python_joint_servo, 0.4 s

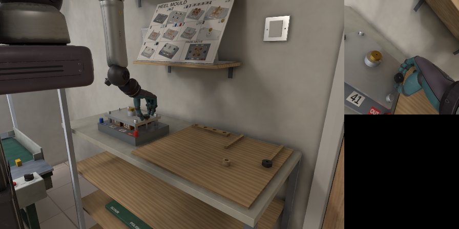R joints -38 65 -3 118 17 -48 3, 446 231 104, 17 4 -99, 94 30 17, 39, tips 15 19 124, 24 74 125, 6 74 125, -10 40 66, -21 39 59. Torso joints 875. Base. Camera -9 -557 380, 58 76 -29, 80 -60 -1
arm.servo_j([-0.661, 1.131, -0.050, 2.051, 0.295, -0.844, 0.058])
arm.gripper.move(0.039)
arm.move_thumb(0.015, 0.019, 0.124)
arm.move_index(0.024, 0.074, 0.125)
arm.move_middle(0.006, 0.074, 0.125)
arm.move_ring(-0.010, 0.040, 0.066)
arm.move_little(-0.021, 0.039, 0.059)
torso.move(0.875)
base.move(0.000, 0.000, 0.000)

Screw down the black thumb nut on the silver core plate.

arm.servo_j([-0.371, 1.138, -0.102, 1.940, -0.857, -0.848, 0.149])
arm.move_thumb(0.015, 0.020, 0.124)
arm.move_index(0.024, 0.075, 0.125)
arm.move_little(-0.021, 0.039, 0.060)
